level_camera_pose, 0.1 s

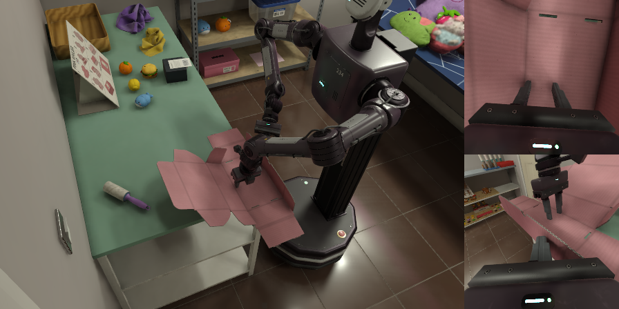R 183 1170 1072, -21 44 -87, -97 0 24, 0. L 94 1218 926, -8 98 20, 91 -1 41, 43. Base. Camera 2015, 3 75 66, 100 -4 0
R546793518479544413403500524000 L524804481492598520591499541043 B500500500

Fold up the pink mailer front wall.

R538792514481560422403500524000 L524807481491598520591500541044
